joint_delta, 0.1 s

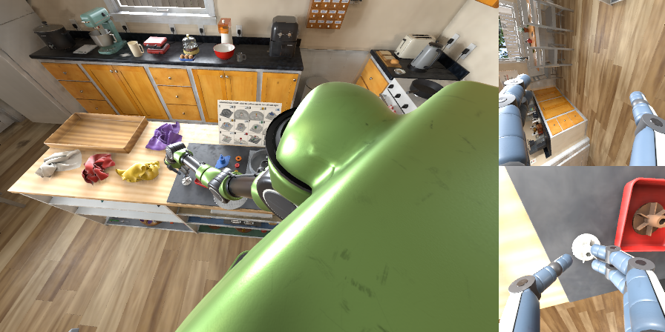R joints 4 32 53 18 -54 147, 702 -238 79, -7 -3 -100, -92 -38 8, 24, tips 0 -21 145, 12 20 146, -12 20 147. L joints 30 -18 140 0 -107 0, 409 410 266, 71 41 -57, -49 -28 -82, 126, tips 0 75 145, 12 -74 147, -12 -74 147. Torso joints 768. Base. Head -54 56. Camera 79 -55 922, 33 -45 -83, -81 -59 0

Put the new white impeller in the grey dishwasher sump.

R500504491500504499500t500501500i500499500m500500500 L499502497499500501500 B499500500
